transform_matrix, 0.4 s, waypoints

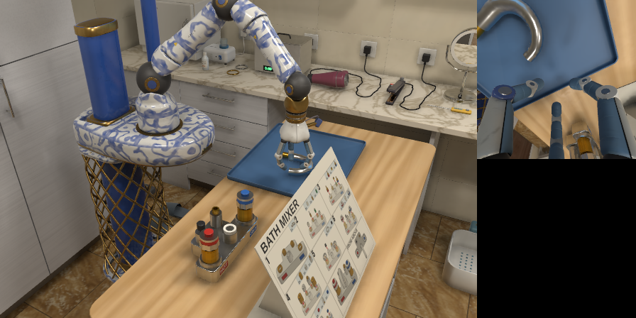R 534 56 101, -1 0 -100, 53 -85 -1, 47, tips 0 -31 147, 28 16 147, -27 16 147. Base. Camera 977 -1018 810, -44 74 -52, 86 50 -2
matrix: 0.850 0.526 -0.009 0.534 0.527 -0.850 0.004 0.056 -0.005 -0.008 -1.000 0.101; gripper: 0.047; thumb: 0.000 -0.031 0.147; index: 0.028 0.016 0.147; middle: -0.027 0.016 0.147
base: 0.000 0.000 0.000

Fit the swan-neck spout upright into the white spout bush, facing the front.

matrix: 0.994 0.106 -0.002 0.541 0.106 -0.994 0.003 0.110 -0.002 -0.003 -1.000 0.084; gripper: 0.046
